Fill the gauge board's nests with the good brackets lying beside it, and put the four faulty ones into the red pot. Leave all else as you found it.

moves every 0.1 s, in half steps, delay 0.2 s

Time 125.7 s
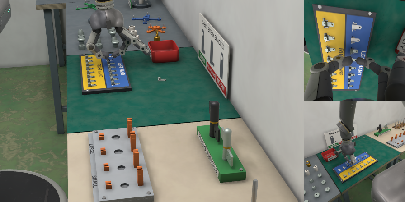C526 R465655661505600501596495526009t500483658i530623658m500515660r470624657e415500651

R583500415497458497500e538524438
R583502415497456497500e539528434
R583502415497456497500
R583502415497458497500
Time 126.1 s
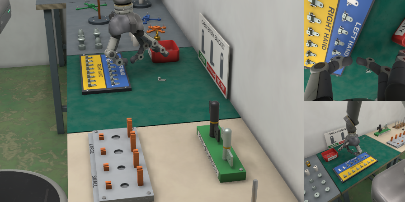C526 R483655642506600500583495556009t500483658i530623658m500515660r470624657e424505638

R581502415499458496500
R581504415499456496500
R583504415498456494500
R584504417498458494500
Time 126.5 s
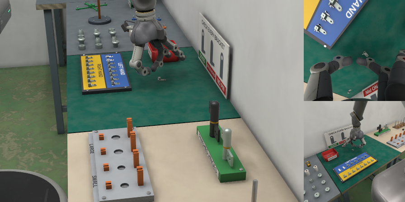C526 R501655623507600501560495580009t500483658i530623658m500515660r470624657e431514623

R583504415498458494500
R581506415499458496500
R581506415499458496500
R579506421500458494500
